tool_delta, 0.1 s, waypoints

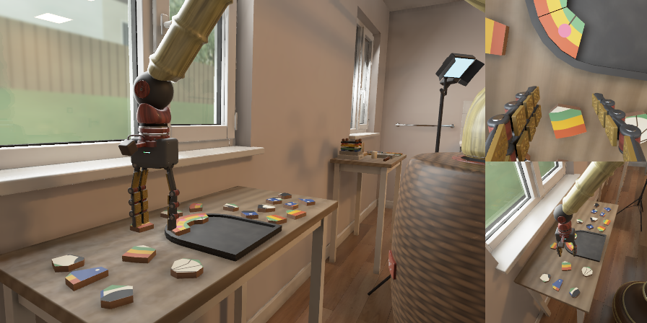R -187 222 693, 0 100 1, 94 0 -35, 69. Camera 289, 0 13 99, 100 -2 0

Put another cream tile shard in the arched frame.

R455499512500499481500
